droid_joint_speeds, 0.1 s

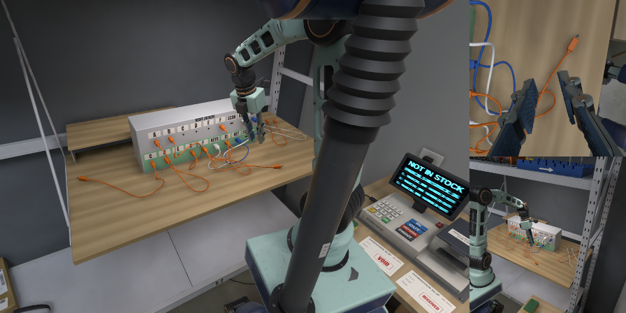R joints -28 8 -18 112 -17 61 74, 441 -2 141, 6 -30 -95, -82 -56 12, 30. Torso joints 325. Camera -280 349 583, 78 -29 -56, -33 -94 4

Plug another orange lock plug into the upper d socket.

[0.04, 0.07, -0.17, 0.12, -0.06, -0.07, 0.99, 0.78, 0.000]
